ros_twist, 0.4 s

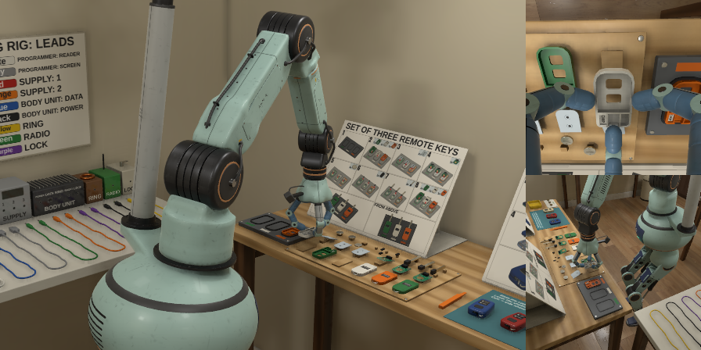R 385 293 40, 1 -1 -100, 22 98 -1, 39, tips 0 -28 133, 24 15 133, -23 14 132. Base. Camera -509 -1327 770, 40 87 -30, 91 -41 2

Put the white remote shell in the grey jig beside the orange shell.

twist: {linear: {x: -0.038, y: 0.252, z: -0.014}, angular: {x: 0.00, y: 0.01, z: 0.02}}
gripper: {position: 0.024}
thumb: {thumb_x: 0.000, thumb_y: 0.000, thumb_z: 0.000}
index: {index_x: -0.003, index_y: -0.002, index_z: 0.000}
middle: {middle_x: 0.003, middle_y: 0.000, middle_z: 0.000}
cmd_vel: {linear: {x: 0.000, y: 0.000}, angular: {z: 0.000}}
